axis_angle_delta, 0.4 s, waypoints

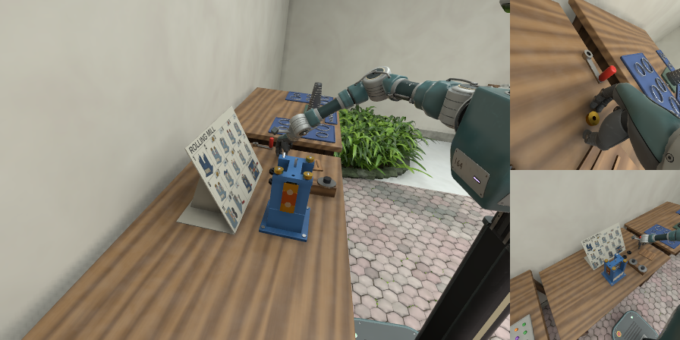R 508 -580 775, -1 -1 -100, 41 -91 1, 42, tips 15 19 124, 23 75 126, 7 75 125, -10 40 66, -21 39 59. Base. Camera 533 618 1362, 7 -87 -49, -99 -12 8

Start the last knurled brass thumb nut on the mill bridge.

position: -0.1 0.0 0.1; rotation: -0.39 -0.62 -0.68 0.1; gripper: 4.2; thumb: 0.0 0.0 0.0; index: 0.0 0.0 0.0; middle: 0.0 0.1 0.0; little: -0.1 0.0 0.0
base: 0.0 0.0 0.0
